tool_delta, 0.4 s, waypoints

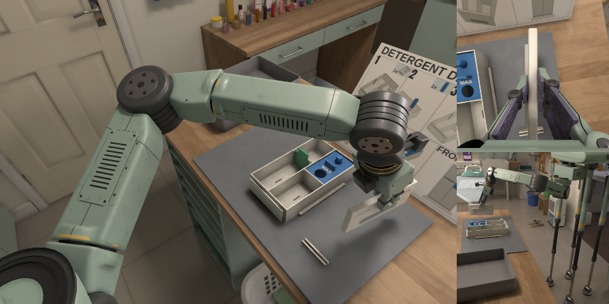R 274 492 348, 36 92 16, 41 1 -91, 13. Camera 1429, -6 70 71, 100 8 0

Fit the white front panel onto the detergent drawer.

R447442454474499560487
